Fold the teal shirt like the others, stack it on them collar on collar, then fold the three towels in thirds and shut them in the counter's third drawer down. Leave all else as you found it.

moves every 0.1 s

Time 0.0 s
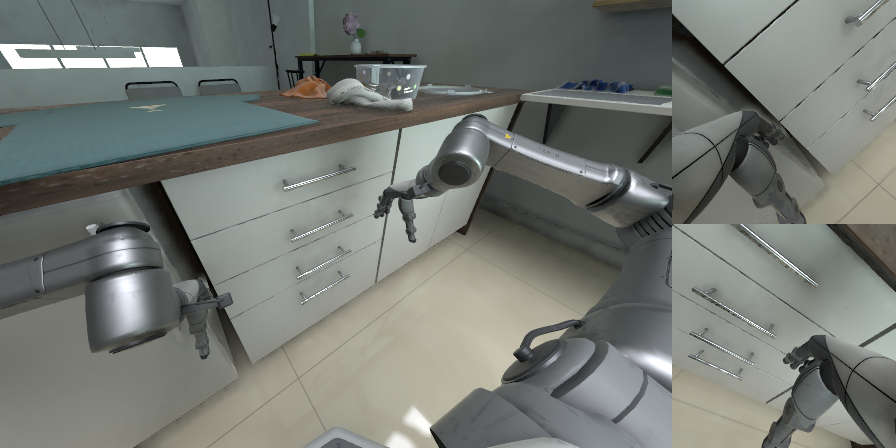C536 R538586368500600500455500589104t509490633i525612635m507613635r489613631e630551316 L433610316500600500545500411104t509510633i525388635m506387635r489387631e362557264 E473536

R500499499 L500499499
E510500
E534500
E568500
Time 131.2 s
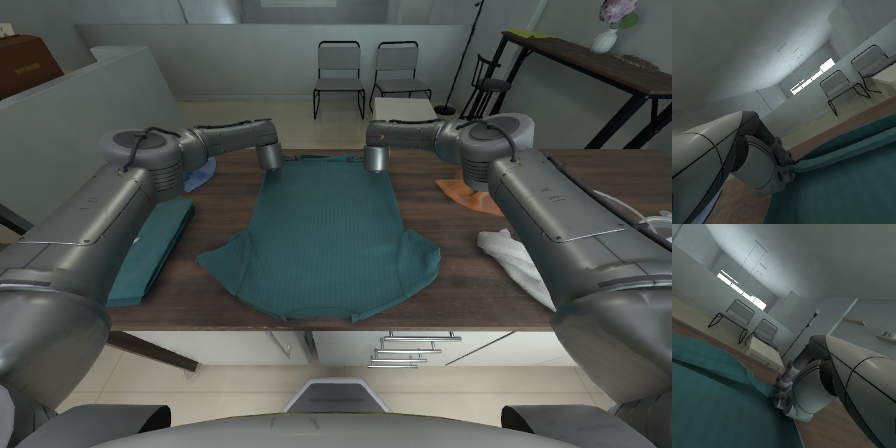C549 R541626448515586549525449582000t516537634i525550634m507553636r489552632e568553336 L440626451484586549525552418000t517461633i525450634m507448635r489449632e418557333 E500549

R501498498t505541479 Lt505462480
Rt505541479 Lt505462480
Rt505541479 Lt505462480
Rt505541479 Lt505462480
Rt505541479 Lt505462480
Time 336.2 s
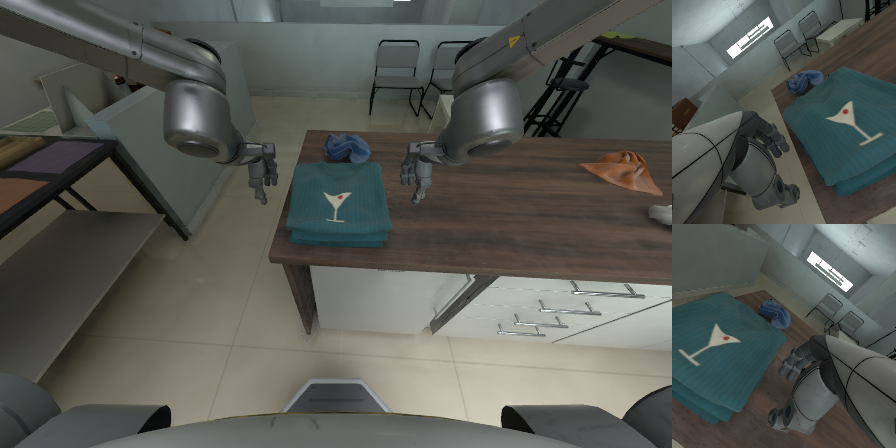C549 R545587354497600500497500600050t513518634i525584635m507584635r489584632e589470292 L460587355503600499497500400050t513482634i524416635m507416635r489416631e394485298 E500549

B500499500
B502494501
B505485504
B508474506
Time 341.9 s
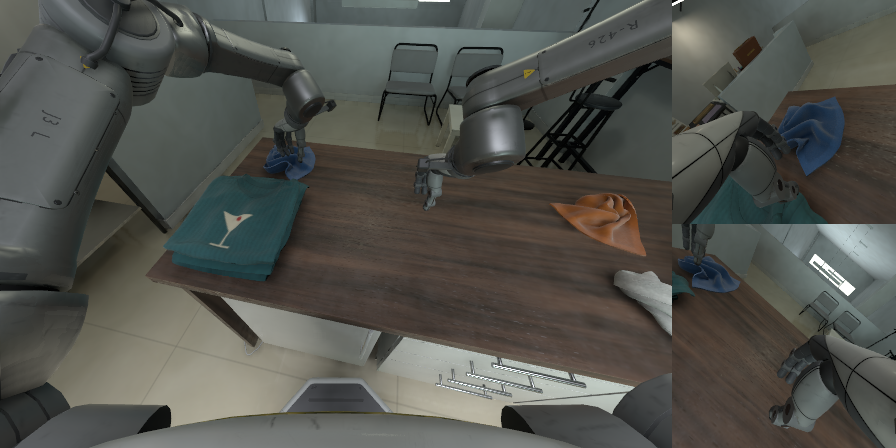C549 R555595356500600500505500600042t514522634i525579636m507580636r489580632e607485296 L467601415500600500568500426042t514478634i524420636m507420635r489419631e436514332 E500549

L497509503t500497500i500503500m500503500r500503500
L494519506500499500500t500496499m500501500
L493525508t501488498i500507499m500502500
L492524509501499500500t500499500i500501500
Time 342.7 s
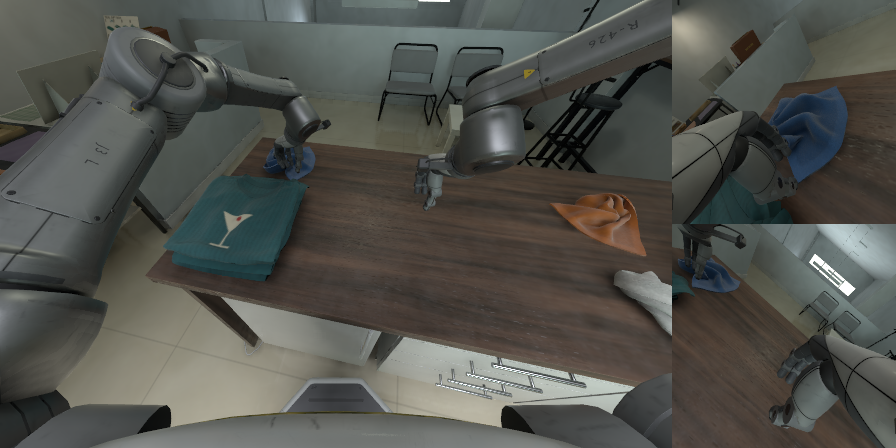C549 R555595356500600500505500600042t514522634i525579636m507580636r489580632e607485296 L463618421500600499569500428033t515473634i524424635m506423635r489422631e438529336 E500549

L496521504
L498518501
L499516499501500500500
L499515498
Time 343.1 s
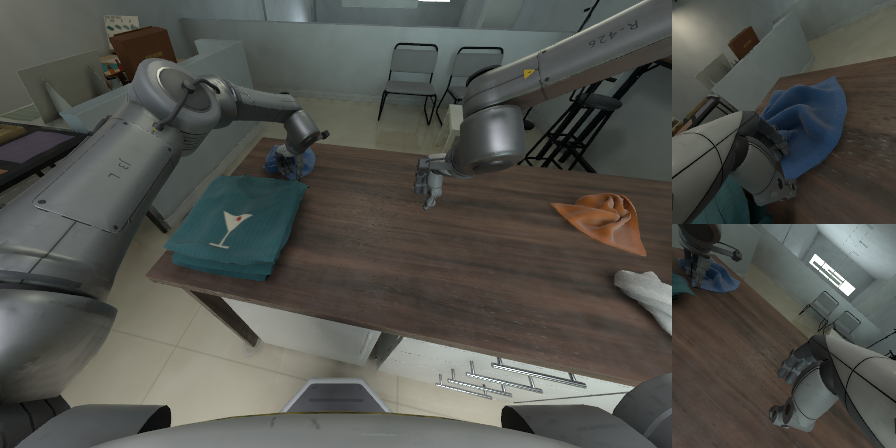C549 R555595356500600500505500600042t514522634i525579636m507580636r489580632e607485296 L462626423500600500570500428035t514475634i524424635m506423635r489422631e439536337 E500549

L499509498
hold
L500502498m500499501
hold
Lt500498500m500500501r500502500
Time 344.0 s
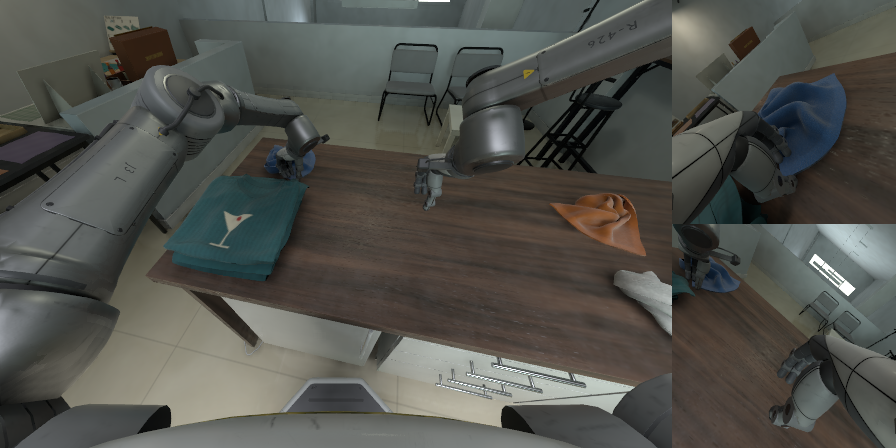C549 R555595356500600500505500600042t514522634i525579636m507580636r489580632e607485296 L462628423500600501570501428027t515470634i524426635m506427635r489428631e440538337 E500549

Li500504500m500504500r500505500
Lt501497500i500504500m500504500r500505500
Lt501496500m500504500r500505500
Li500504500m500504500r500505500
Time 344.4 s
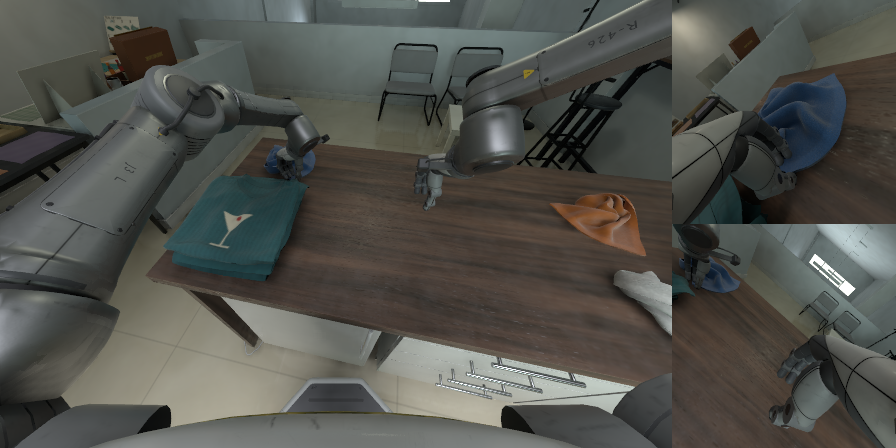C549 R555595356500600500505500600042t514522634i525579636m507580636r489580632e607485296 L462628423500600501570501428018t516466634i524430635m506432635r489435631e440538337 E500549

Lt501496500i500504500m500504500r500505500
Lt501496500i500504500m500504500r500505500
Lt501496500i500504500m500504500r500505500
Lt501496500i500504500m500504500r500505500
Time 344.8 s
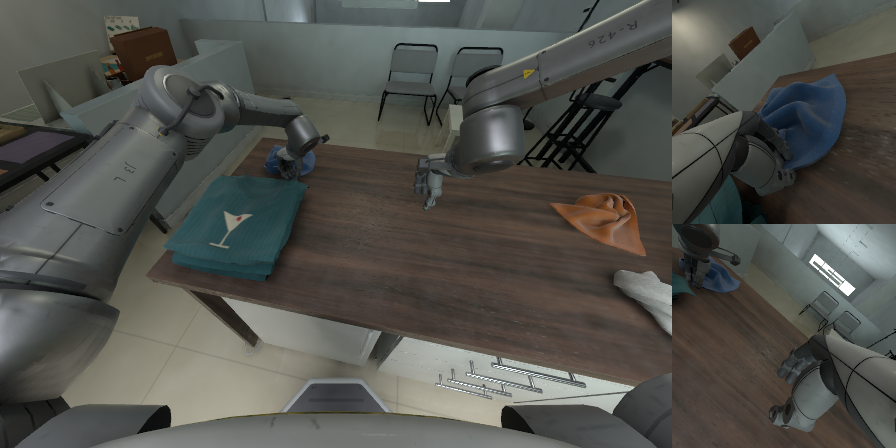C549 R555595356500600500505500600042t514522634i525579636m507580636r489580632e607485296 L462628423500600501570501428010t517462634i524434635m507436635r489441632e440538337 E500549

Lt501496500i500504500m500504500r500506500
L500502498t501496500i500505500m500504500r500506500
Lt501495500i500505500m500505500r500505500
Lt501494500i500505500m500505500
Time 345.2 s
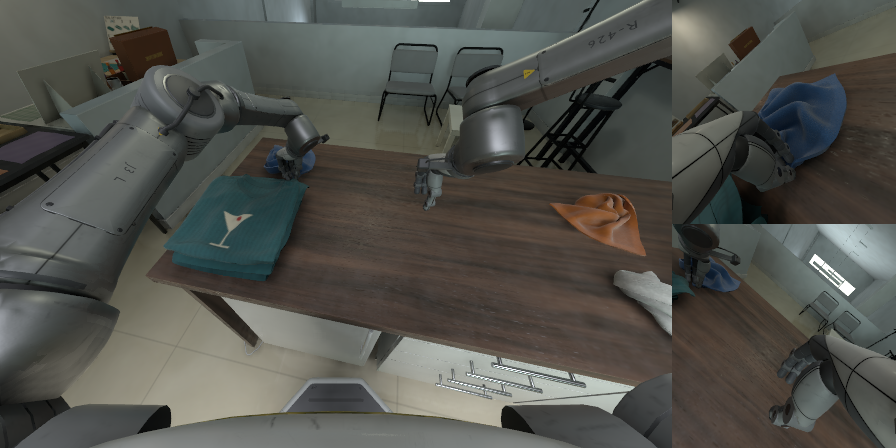C549 R555595356500600500505500600042t514522634i525579636m507580636r489580632e607485296 L461628424500600501570501428003t517459635i525438636m507441635r489448632e440538337 E500549

Lt501494500i500506500m500505500
Lt501493500i500507500m500506500
Lt501492499i500502499m500506500
Lt501493498i500505498m500502499
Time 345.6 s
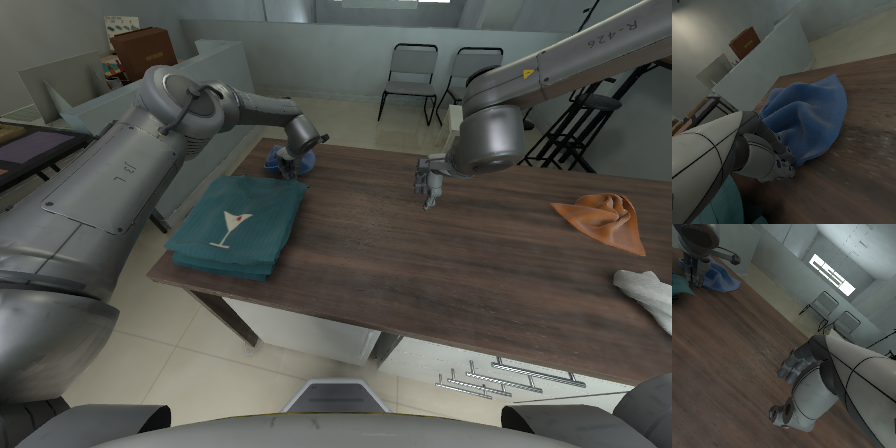C549 R555595356500600500505500600042t514522634i525579636m507580636r489580632e607485296 L461628424500600501570501428000t517457636i525440637m507445637r489449632e440538337 E500549

Lt503477492i498514495m499507496
Lt505463483i495523491m499511494
Lt507453475i493528487m498513493
Lt505460477
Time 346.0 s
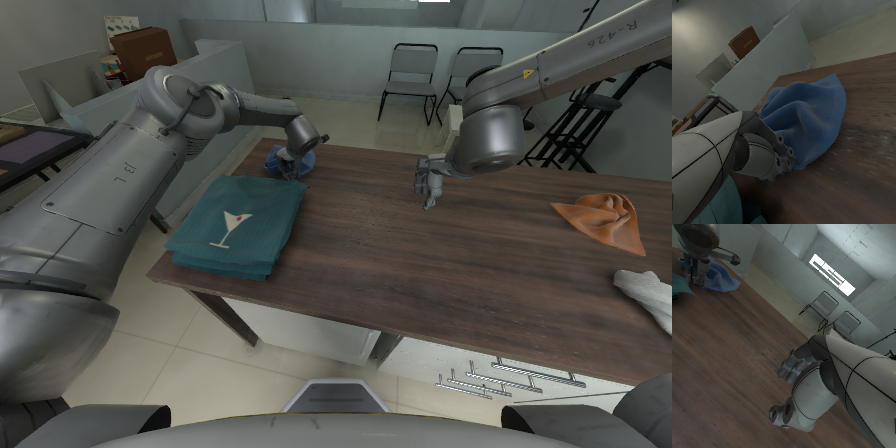C549 R555595356500600500505500600042t514522634i525579636m507580636r489580632e607485296 L462628423500600500570500428000t519447633i528445636m507449634r489449632e440538337 E500549

Lt505462477i491522489
Lt505464478
Lt505464478i491524488
Lt504465479
Lt504465479
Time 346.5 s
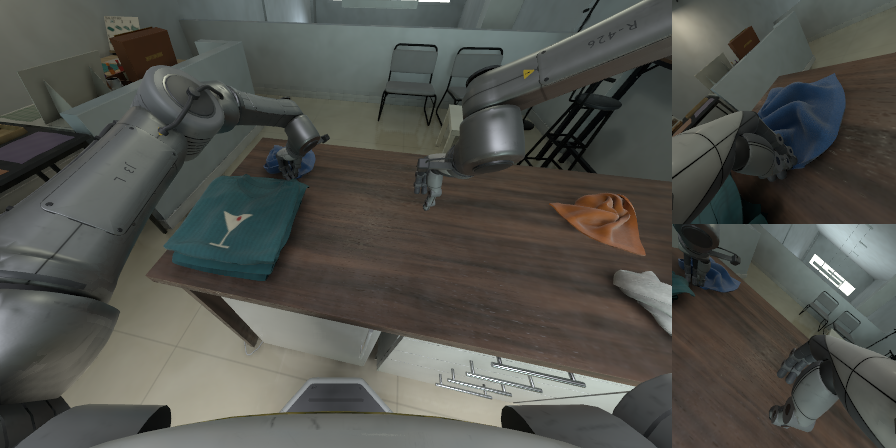C549 R555595356500600500505500600042t514522634i525579636m507580636r489580632e607485296 L462628423500600500570500428000t519445633i528443636m506454631r489449632e440538337 E500549

L499501499t504465479
L500493500t504465479
L501484502t504465479
L501477503t504466479i491526487
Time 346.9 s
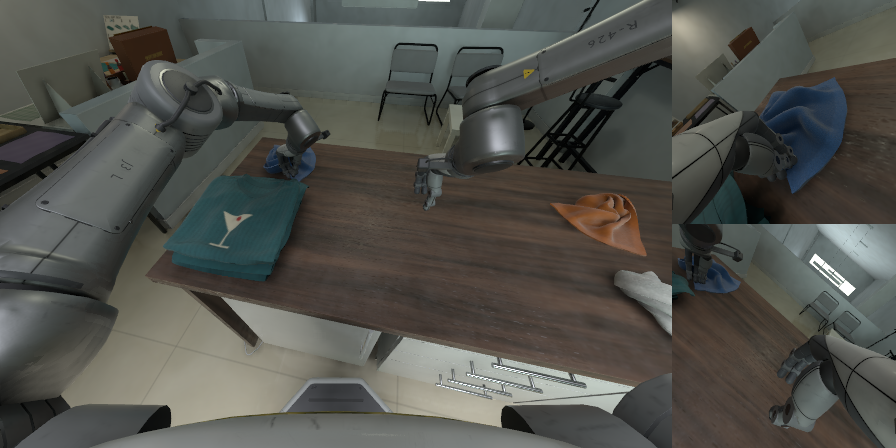C549 R555595356500600500505500600042t514522634i525579636m507580636r489580632e607485296 L462624424500600500570500428000t520444633i528443637m506455631r489449632e440536336 E500549

L501475502t504466479
L503475503501501500500t504466479
L504476503501503501500t504466479
L504476503501504501500t498510502i497504499m501490505r500496500
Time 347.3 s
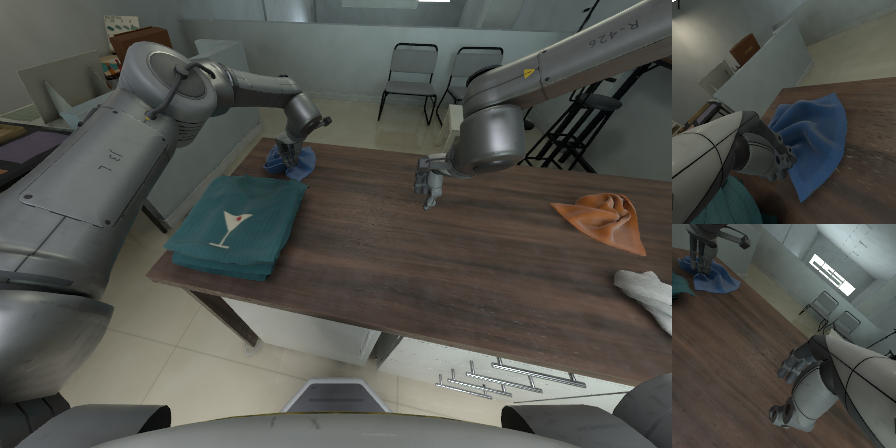C549 R555595356500600500505500600042t514522634i525579636m507580636r489580632e607485296 L464614426499600501568501426000t520444633i527441637m506455631r489449632e440531336 E500549

L504475504501504501500
L504475503501503501500m500491504
L504475503501503501500t499506501i499504499
L504476503501504500500t500503500m500494503
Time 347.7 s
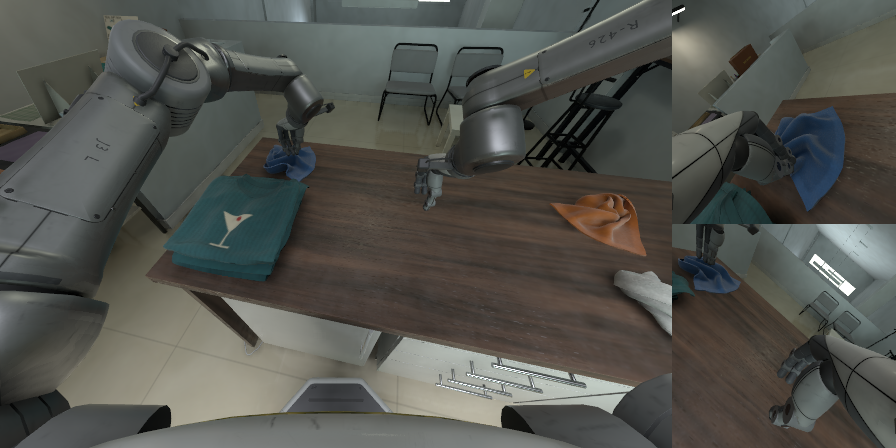C549 R555595356500600500505500600042t514522634i525579636m507580636r489580632e607485296 L466604428498600502564503423000t518451634i526442637m506451632r489445632e440526335 E500549

L504476503501504500500t500501499i499505498
L504475504501503501500t500502500i499503499
L503477503501503501500t500501500i499504499
L502486501t500501500
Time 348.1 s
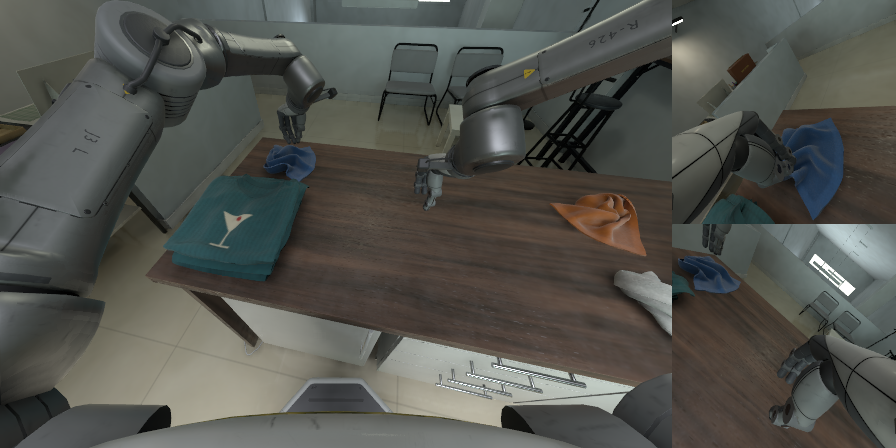C549 R555595356500600500505500600042t514522634i525579636m507580636r489580632e607485296 L467595430497600504560505420000t518451633i526442637m506451632r489445632e441522334 E500549

Lm500495503
hold
Li499503499
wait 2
L499498498t500501499i500501499
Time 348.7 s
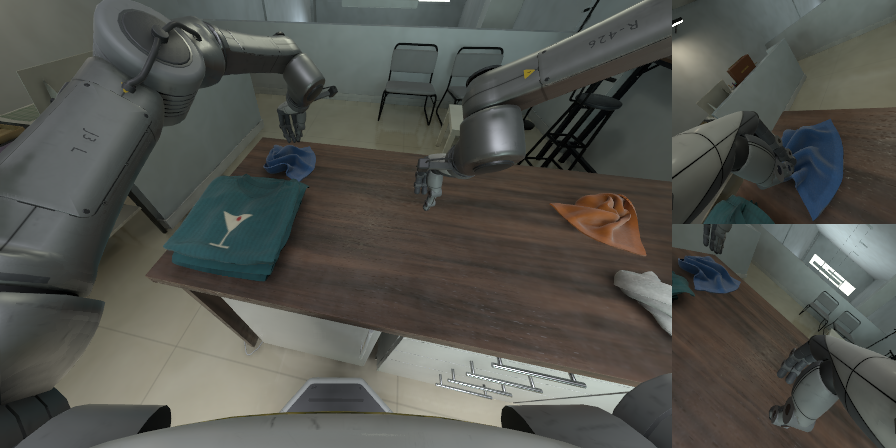C549 R555595356500600500505500600042t514522634i525579636m507580636r489580632e607485296 L468595430497600504560505420000t518452633i526444636m506450633r489445632e441522334 E500549

L498498497m499495502
hold
Li500499500
hold
Lt500498499m501500500
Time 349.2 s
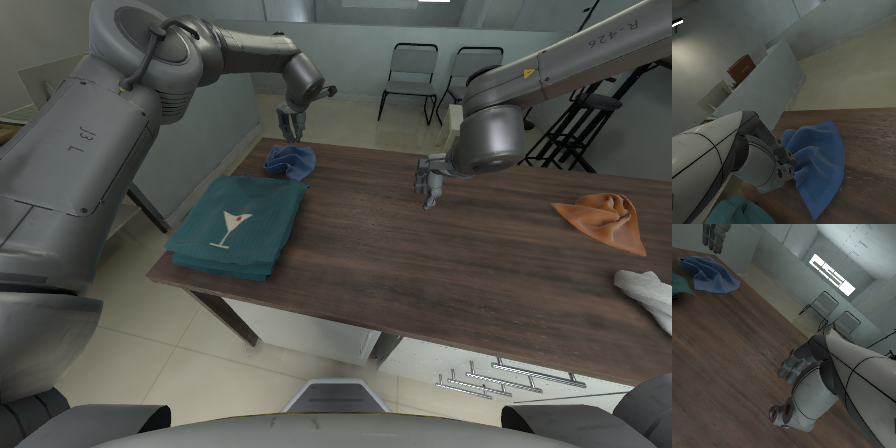C549 R555595356500600500505500600042t514522634i525579636m507580636r489580632e607485296 L467594430497600504560505420000t518455633i526446636m505445635r489445632e441521334 E500549

L498503498501499500500t500501499i502494501m501498500r500498500
L496512496501497500500t498511501i502486503m501489501r500490500
L494518494501495501500t496522501i502476503m501480501r500478501
L494521493501494501500t496523501i501476502m500484500r500483500
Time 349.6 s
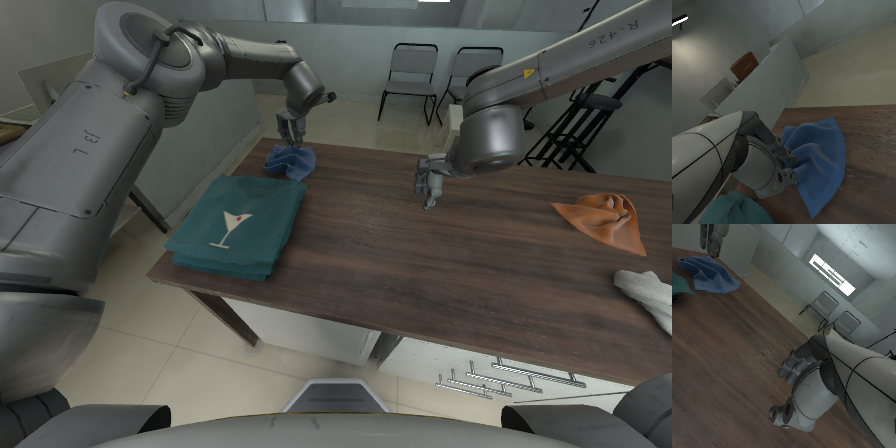C549 R555595356500600500505500600042t514522634i525579636m507580636r489580632e607485296 L466599429496600505563506423014t516466633i527437638m506435636r489434632e441523334 E500549

L494520493501494501500t498514500i500482500m500486500r500490499
L494520494500494500500i499492497r500494499
L494520494500494500500i499497497e509514503
L494520494501495501500t500499500i499500498e508514503
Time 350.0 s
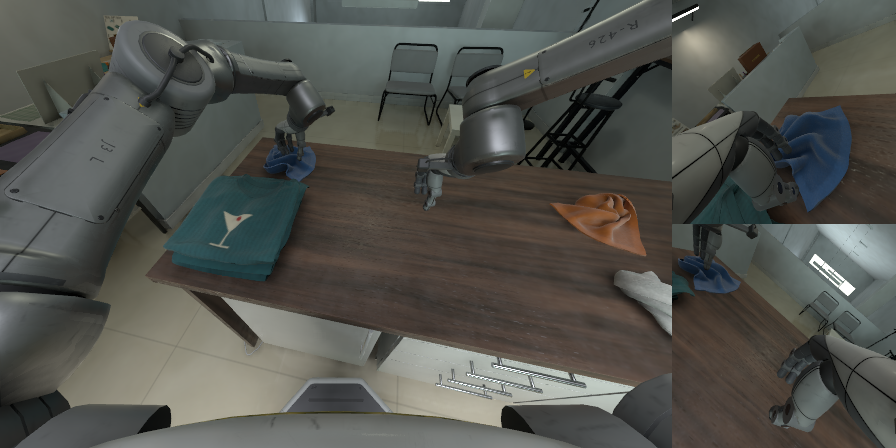C549 R555595356500600500505500600042t514522634i525579636m507580636r489580632e607485296 L464608427496600505570506429043t514480633i526420637m506421636r489422631e442526335 E500549

L495519494501495501500e506516503
L494520493501494501500e506517503
L495519494501495500500
L497516497
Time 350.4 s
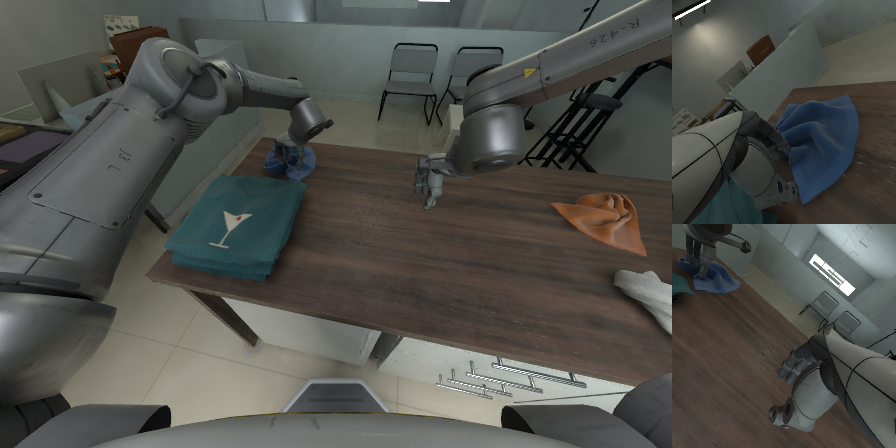C549 R555594356500600500505500600042t514522634i525579636m507580636r489580632e607484296 L462616425494600506574508434042t514478633i526420636m506421636r489421631e444531336 E500549

L498514499500500500500t500499501i499501500
L499514498
L499514498
L500513499m501501499
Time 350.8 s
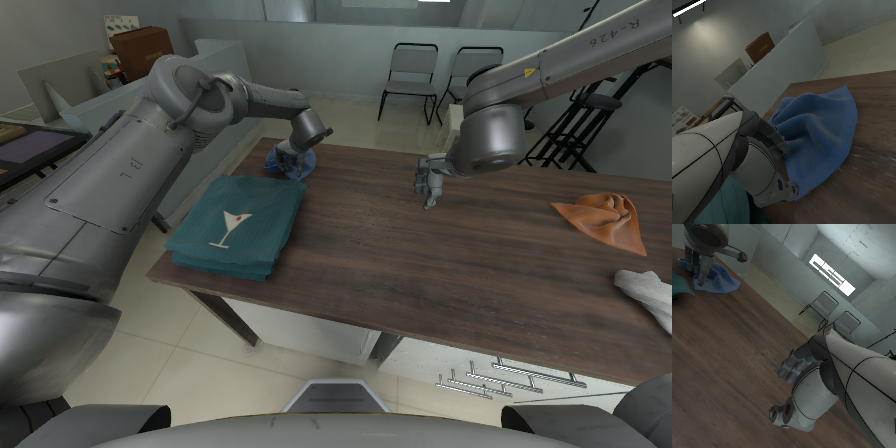C549 R555594356500600500505500600042t514522634i525579636m507580636r489580632e607484296 L462623425494600506575508434040t514478634i525421636m506421636r489421631e445535336 E500549

L499514499
L499514498
L499510498
L499505498
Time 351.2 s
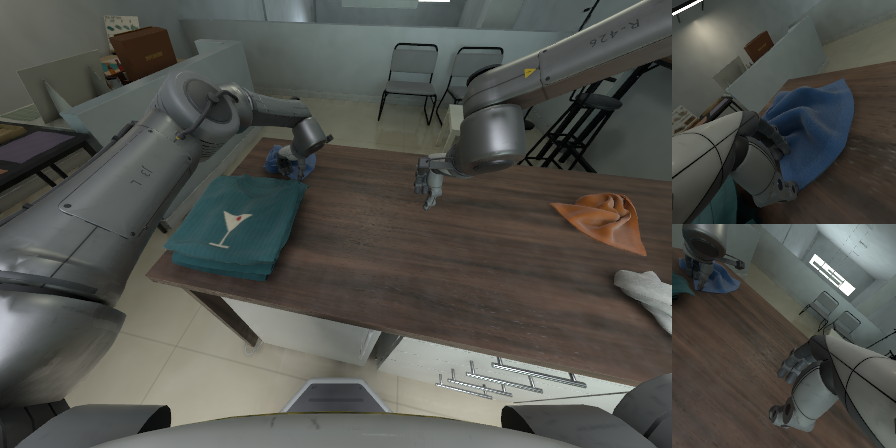C549 R555594356500600500505500600042t514522634i525579636m507580636r489580632e607485296 L462628425494600506575508434039t514477634i525421636m507422635r489421631e445539337 E500549

hold
L499505499
hold
Lt500497500i500505499m500503500r500504500
Lt501496500i500506499m500504500r500505500
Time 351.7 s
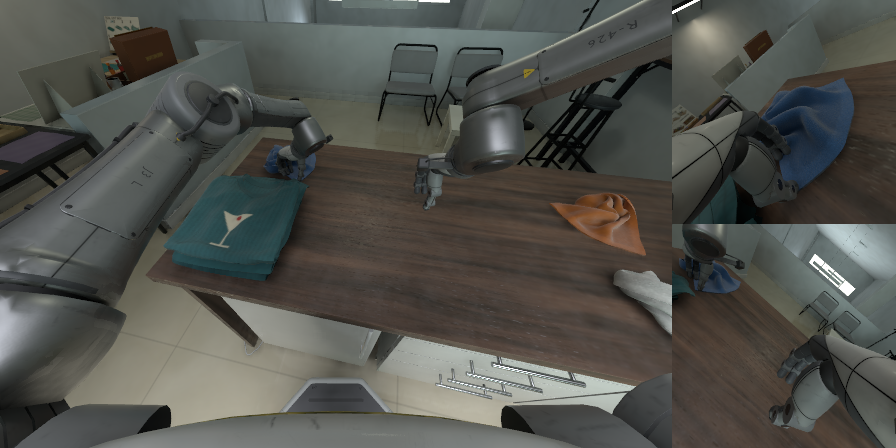C549 R555594356500600500505500600042t514522634i525579636m507580636r489580632e607485296 L462628425494600505575508434039t514477634i525421636m507422635r489421631e445539337 E500549

Li500506500m500504500r500505500
Lt501496500i500504500m500504500r500505500
Lt501496500i500504500m500504500r500505500
Li500505500m500504500r500505500
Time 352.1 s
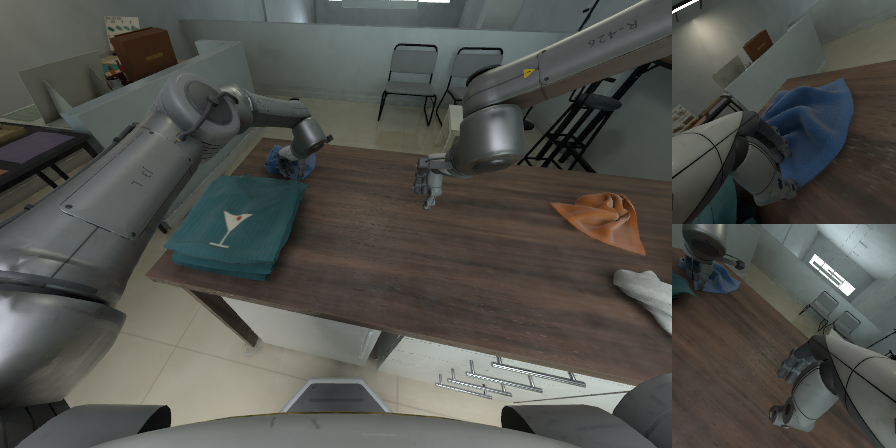C549 R555594356500600500505500600042t514522634i525579636m507580636r489580632e607485297 L462628425495600505575508434030t514475634i525429635m507428635r489428631e445539338 E500549

Lt501495500m500504500r500505500
Li500504500m500504500r500505500
Lt501495500i500505500m500504500r500505500
Lt501494500i500505500m500504500r500505500
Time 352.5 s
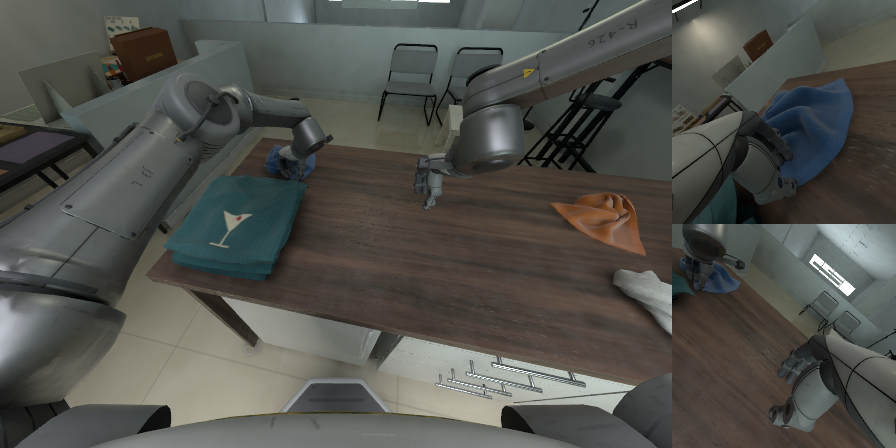C549 R555594356500600500505500600042t514522634i525579636m507580636r489580632e607485296 L462628425495600505575507434023t515473634i525434635m507433635r489435631e445539338 E500549

Li500505500m500504500r500505500
Lt501494500i500505500m500505500r500505500
Lt501494500i500505500m500505500r500505500
Lt500499500i500506500m500505500r500505500
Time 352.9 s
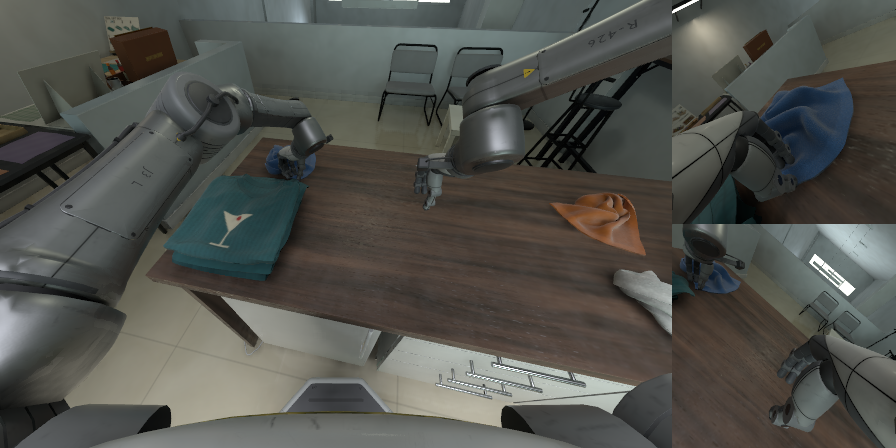C549 R555594356500600500505500600042t514522634i525579636m507580636r489580632e607485296 L462628425495600505575508434013t515469635i525441636m507438635r489441631e445539338 E500549

Li500506500m500505500r500505500
Li500506499m500505500r500505500
Li500505499m500505500r500505500
Lm500505500
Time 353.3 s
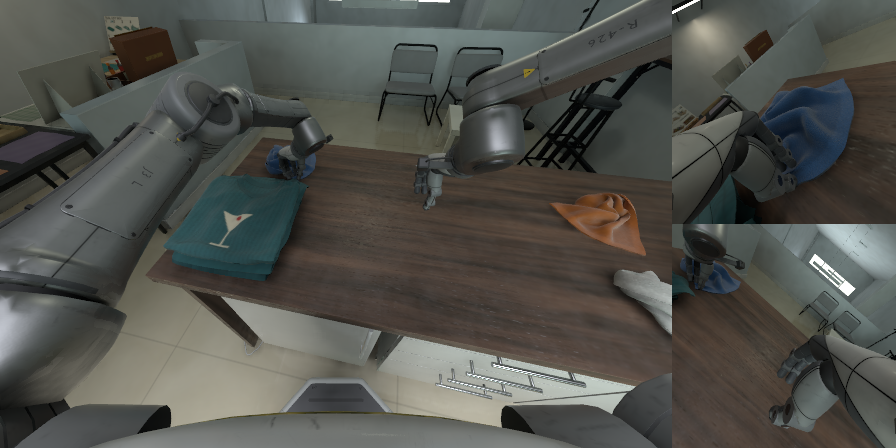C549 R555594356500600500505500600042t514522634i525579636m507580636r489580632e607485296 L462628425495600506575508434007t515469634i525447635m507445635r489447632e445539337 E500549

Lt501496500i499500500m499500500
Lt502480495i498508497m499504498
Lt504466487i496515492m499508495
Lt505458480i494521489m499512494
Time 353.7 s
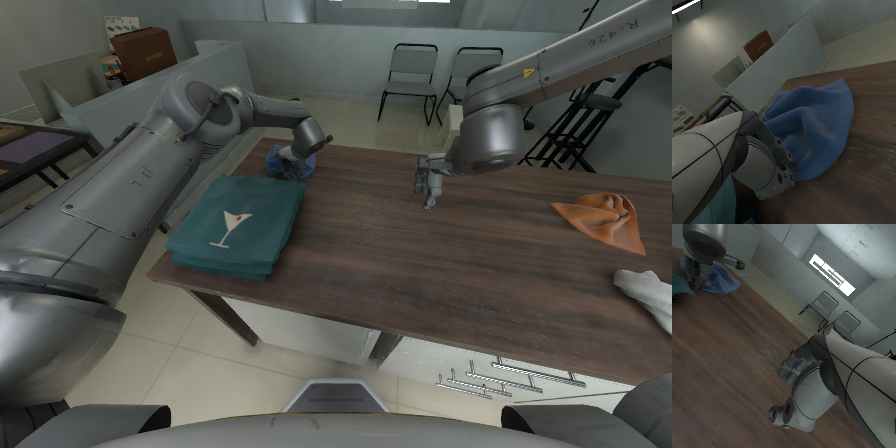C549 R555594356500600500505500600042t514522634i525579636m507580636r489580632e607485296 L462628425494600506575508434000t516464634i524450634m506448634r489449632e445540337 E500549

Lt505459480i493521488
Lt505460480i494522488
Lt505459480m497513494
Lt505459480
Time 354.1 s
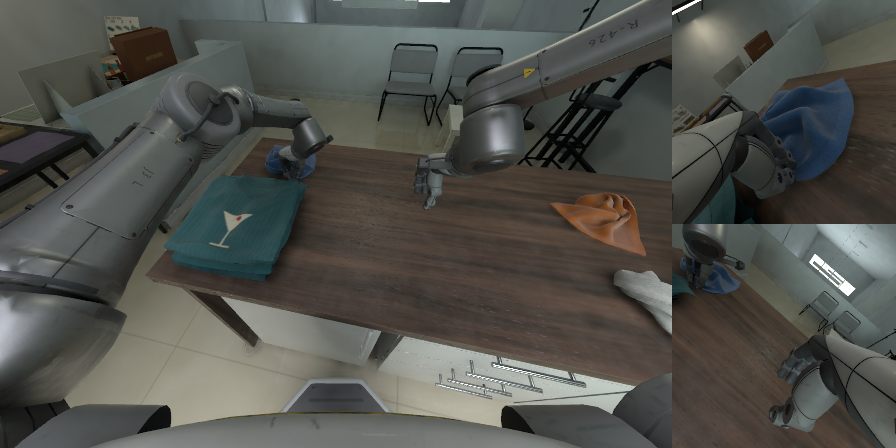C549 R555594356500600500505500600042t514522634i525579636m507580636r489580632e607485296 L462628425494600506575508434000t516463634i525450634m507447635r489449632e445540337 E500549

Lt505459479
Lt505459479m500513493
Lt505460479
L499500499t505459479
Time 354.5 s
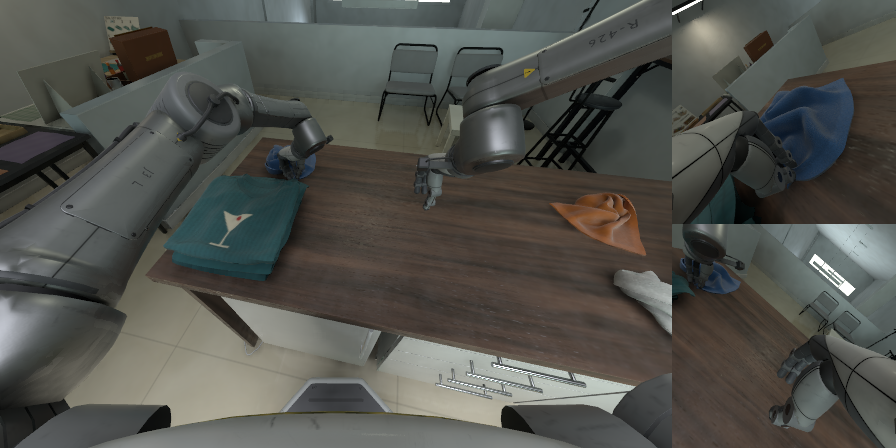C549 R555594356500600500505500600042t514522634i525579636m507580636r489580632e607485296 L462628425494600506575508434000t517462634i525450635m505449635r489449632e445539337 E500549

L499493500t505459479
L500485501t505459479
L500479502t505459479
L501476502t505459479
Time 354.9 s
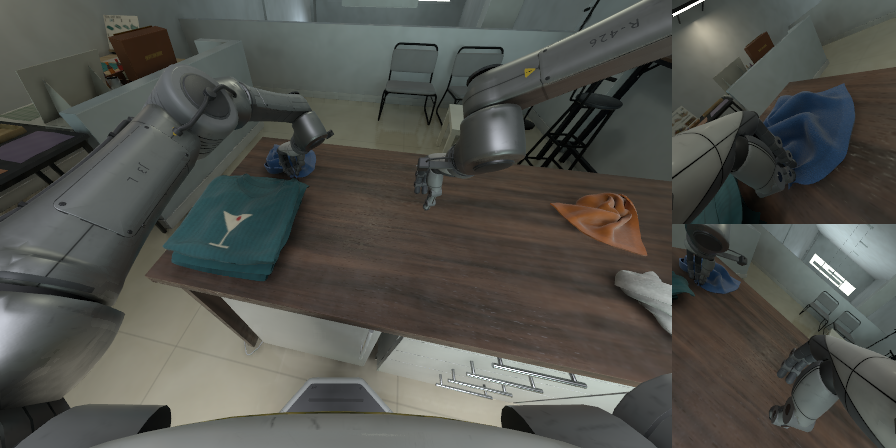C549 R555594356500600500505500600042t514522634i525579636m507580636r489580632e607484295 L462623426494600506575508434000t517462634i525449635m506449635r489449632e445536336 E500549

L503475502500502500500t505459479
L505475502500505500500t505459479
L506474503500506500500t505459479
L506474503500506500500t505459479
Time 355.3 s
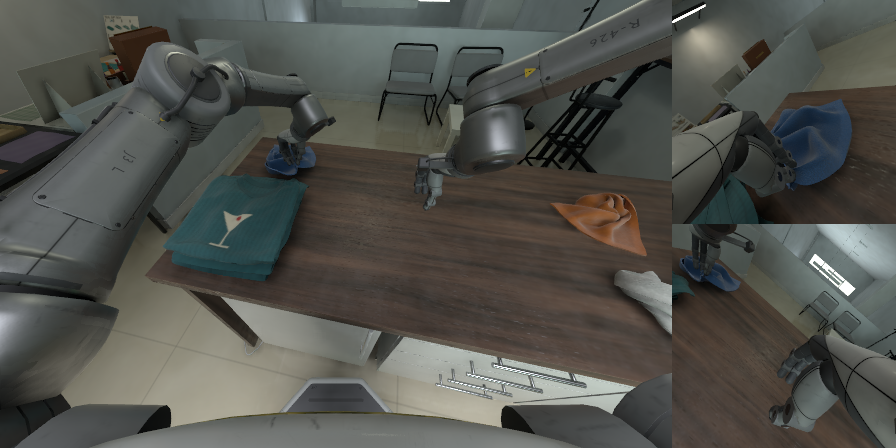C549 R555594356500600500505500600042t514522634i525579636m507580636r489580632e607484296 L464613428494600506571508430000t517462634i525449635m506449635r489449632e445531336 E500549

L505474503500505500500t505459479
L505474503500505500500t505459479
L505474503500505500500t505459479
L505478502500505500500t505459479
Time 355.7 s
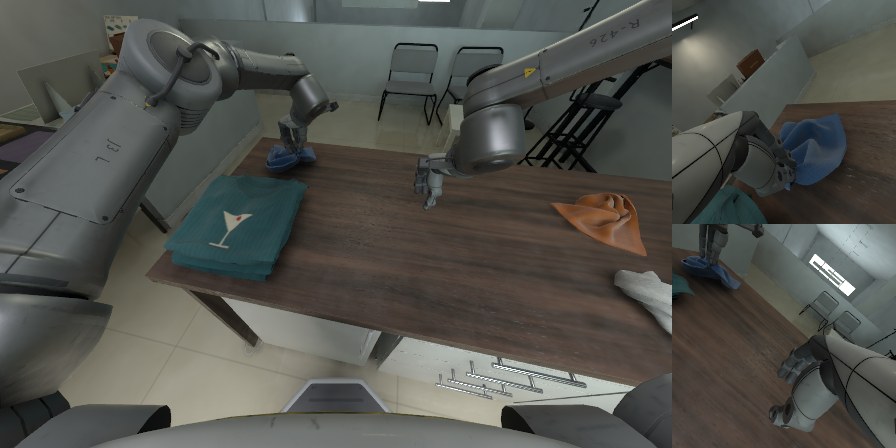C549 R555594356500600500505500600042t514522634i525579636m507580636r489580632e607484296 L467602430494600506565508425000t517461634i525449635m506449636r489449632e444525335 E500549

L502488500t505459479
L500496499t505459479
Lt505459479
Lt505459479
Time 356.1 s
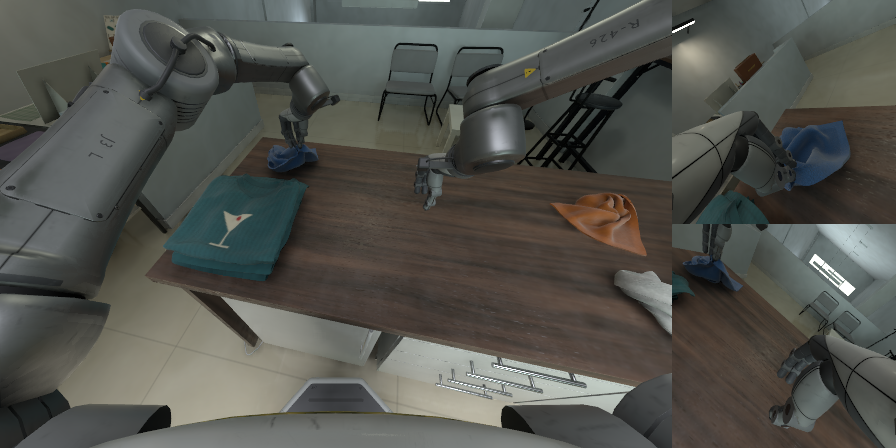C549 R555594356500600500505500600042t514522634i525579636m507580636r489580632e607484296 L468599430494600506564508423000t517461634i525449635m506448636r489449632e444524334 E500549

Lt505459479
Lt505459479
Lt505459479
Lt505459479
Lt505459479
Lt505459479
Lt505459479
L502489498501502500500t505459479
L505475498501504500500t505459479
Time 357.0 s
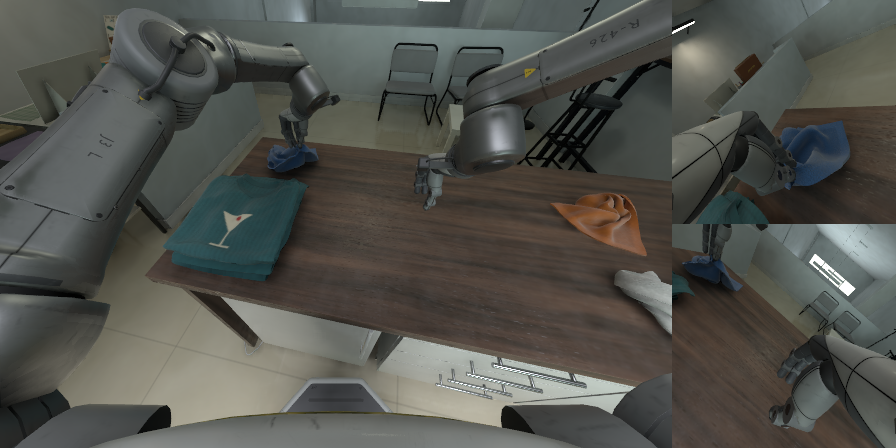C549 R555594356500600500505500600042t514522634i525579636m507580636r489580632e607484295 L468598430494600507563509423000t517461634i525449635m506448636r489449632e444523334 E500549

L508464497500505500500t505459479
L508463497500505500500t505459479
L509463497501505500500t505460479
L508465497500506500500t505460478
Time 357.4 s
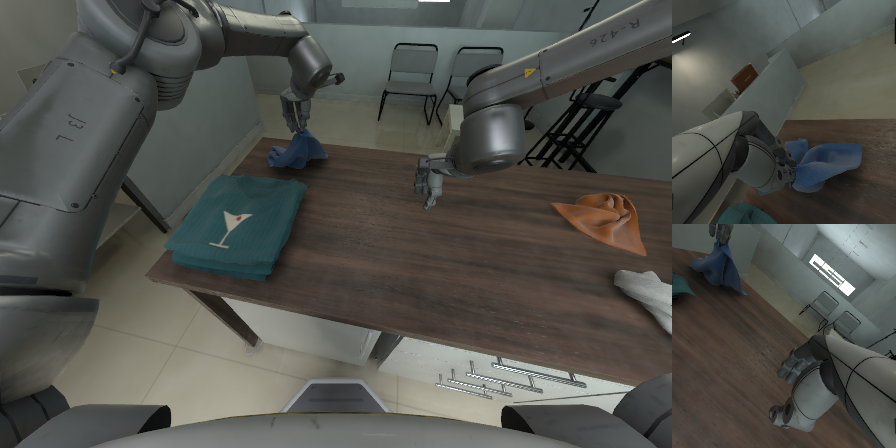C549 R555594356500600500505500600042t514522634i525579636m507580636r489580632e607484296 L472583430495600508557510418000t517461634i525449635m506448636r489449632e443515332 E500549

L508464497500506500500t505460479
L508464498500505499500t505460479
L508464497501505499500t505460479
L508464497501506500500t505460479
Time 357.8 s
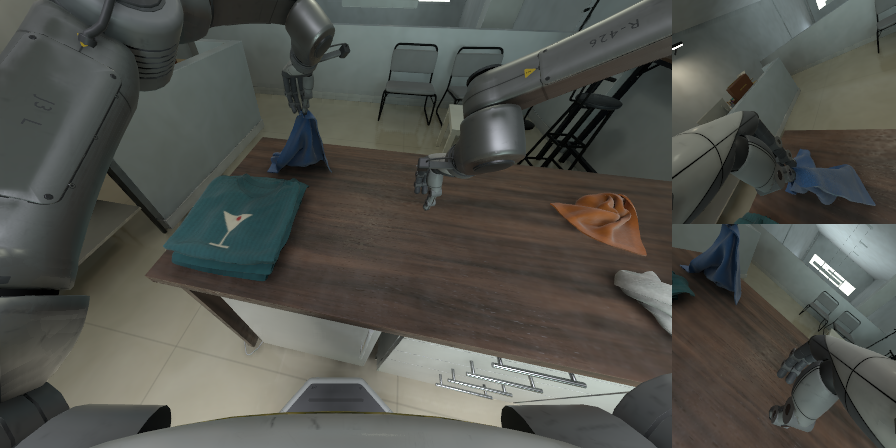C549 R555594356500600500505500600042t514522634i525579636m507580636r489580632e607484296 L476568429496600509550510414000t517461634i525449635m506448636r489449632e443508329 E500549

R501499499 L510465492501507500500t505460479e504484494
R504499499e508507500 L514467484500508500500t505460479e500480491
R506499498e513510499 L516467478500509500500t505460479
R507499498e513510498 L517468477500509500500t505460479
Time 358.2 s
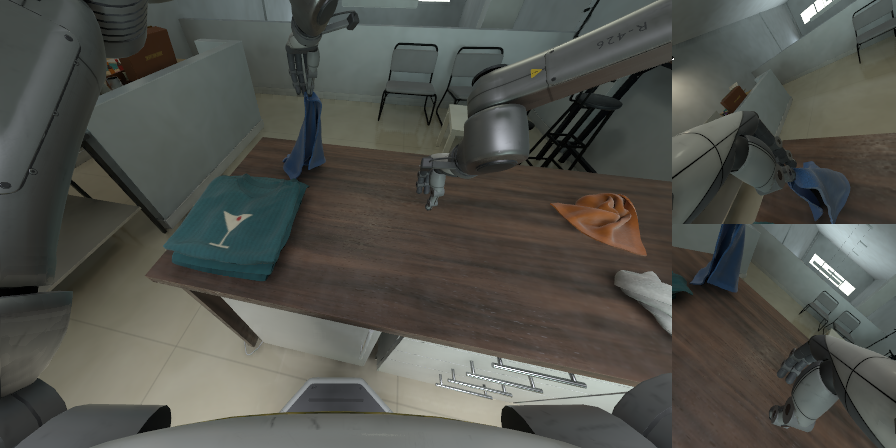C549 R556594356500600500505500600042t514522634i525579636m507580636r489580632e610486295 L482555424496599510540510409000t517461634i525449635m506448636r489449632e441499325 E500549

R507499498e512509498 L516468478500509500500t505460479
R506499499e511509498 L516469478499510500500t505460479
R506499499e511509498 L515469478499510499500t505460479
R506500499e511510498 L515470478500510499500t505460479
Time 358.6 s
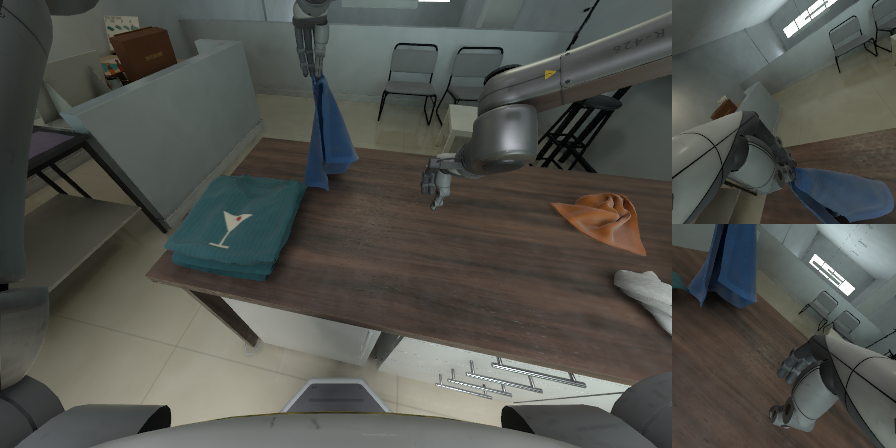C549 R559595356500600500505500600042t514522634i525579636m507580636r489580632e616490293 L489542415497599510527510404000t517460634i525449635m506448636r489449632e438490320 E500549

R506499499e511510497 L516468478500509500500t505460479
R506499499e510509497 L516469478500509500500t505460479
R505499499e507506499 L511477484500507500500t505460479
R501499499 Lt505460479
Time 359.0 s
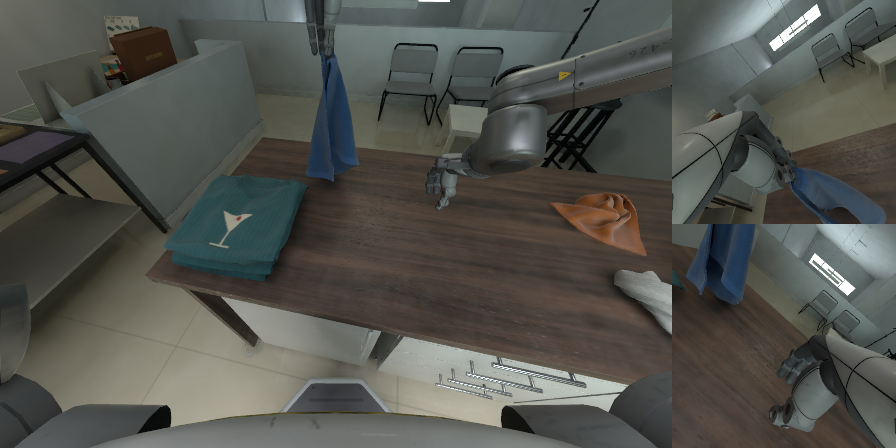C549 R562595356500600500505500600042t514522634i525579636m507580636r489580632e620493291 L496530408498599511515511402000t517460634i525449635m506448636r489449632e437484315 E500549

Lt505460479
L498500500499500499500t505460479
L499499499t505460479
Lt505460479
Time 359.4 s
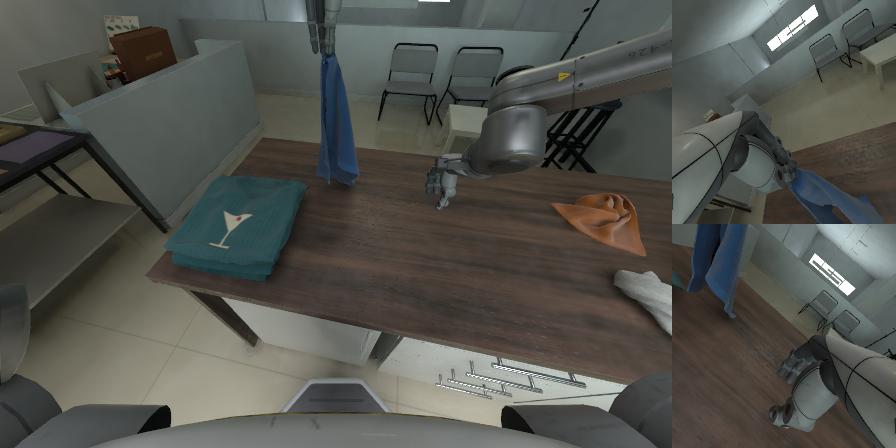C549 R562595356500600500505500600042t514522634i525579636m507580636r489580632e620493291 L496530407499600510514510401000t517460634i525449635m506448636r489449632e437484315 E500549

Lt505460479
Lt505460479
R499498498 Lt505460479
Lt505460479
